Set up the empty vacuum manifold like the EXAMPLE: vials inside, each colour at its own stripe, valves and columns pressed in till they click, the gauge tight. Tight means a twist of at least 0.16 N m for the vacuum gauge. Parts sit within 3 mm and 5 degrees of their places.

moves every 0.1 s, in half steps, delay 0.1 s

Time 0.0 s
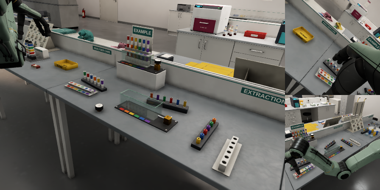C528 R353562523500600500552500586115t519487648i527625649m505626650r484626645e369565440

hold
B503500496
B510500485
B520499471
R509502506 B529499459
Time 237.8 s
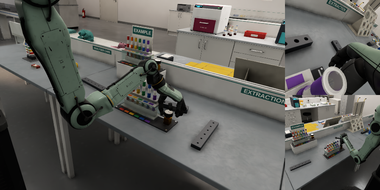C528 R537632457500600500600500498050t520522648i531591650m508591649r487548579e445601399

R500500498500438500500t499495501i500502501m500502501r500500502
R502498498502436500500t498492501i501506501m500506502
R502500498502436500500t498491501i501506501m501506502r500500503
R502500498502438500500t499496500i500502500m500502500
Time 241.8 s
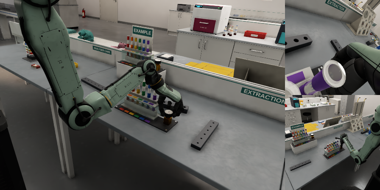C528 R536632456501600500600499495036t512527648i532583651m508581649r487550568e444601398

Ri500502500m500501500
Rt502498500i500504500m500503500
Rt504494499i500507499m500508500r500499504
Rt506494500m500509501r500499506
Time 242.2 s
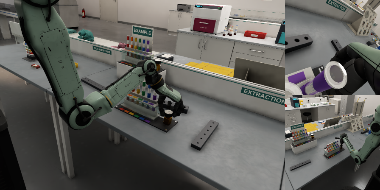C528 R536632457500600500600500496039t513526648i532586651m508583649r487550568e444601398

Rt505497501i499502500m500505501r500499507
R498498500t503500501i499500500r500499506
R500488500m500499500r500500505
R500476500r500500503
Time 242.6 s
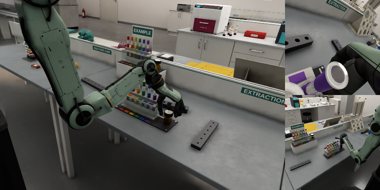C528 R536632457500600500600500496051t519521649i531591650m508591650r487548576e444601398

R500462500
R500450500500498500500t501498500i500502500m500502500
R500440498498488500500t501497500i500503500m500503500
R499434496498478500500
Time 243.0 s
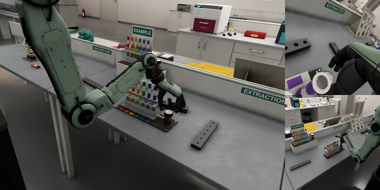C528 R536624457500600500600500497050t519521649i531591650m508591650r487548579e446600400

R497432493500472502500t500499500
R498434489500468502500
R498442489500466500500
R498448489500464500500
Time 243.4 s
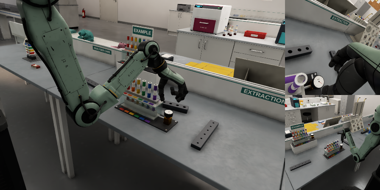C528 R535610455500600500599500517055t520519649i531593650m508593650r487548579e450599401

R497454487500464500500
R497460487500466500500
R497464487500466502500
R496468489500466502500
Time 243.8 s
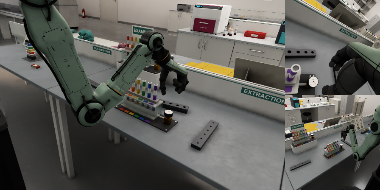C528 R535599453501600500590499543055t520519649i531593650m508593650r487548579e454598401

R496472489500466502500
R497476487500466502500
R497480487502466500500
R499486487502466500500
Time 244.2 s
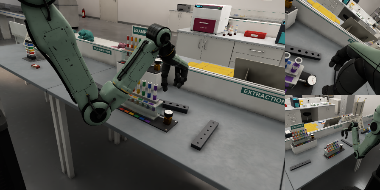C528 R534593450501600500575500566055t520519649i531593650m508593650r487548579e460597400

R498492489500466502500
R498498491500468502500
R497506493500472500500
R499510494500478500500
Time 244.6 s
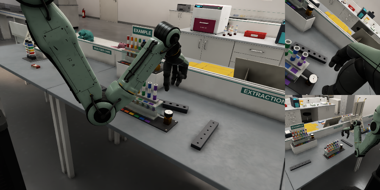C528 R533591448500600500556500583055t520519649i531593650m508593650r487548579e465596399

R499514496500484502500
R498512498500490502500
R500508500500494500500
hold
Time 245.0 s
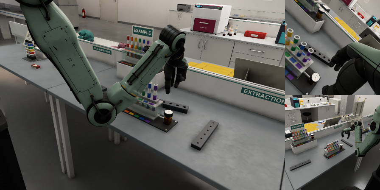C528 R533593447500600500544500590055t520519649i531593650m508593650r487548579e465595398

hold
hold
hold
hold
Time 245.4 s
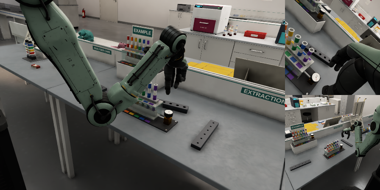C528 R533594447500600500543500590055t520519649i531593650m508593650r487548579e465596397

hold
hold
hold
hold
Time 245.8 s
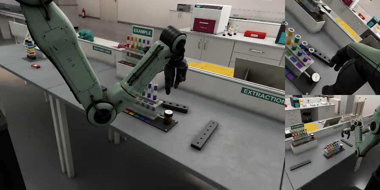C528 R533594447500600500543500590055t520519649i531593650m508593650r487548579e465596397

done
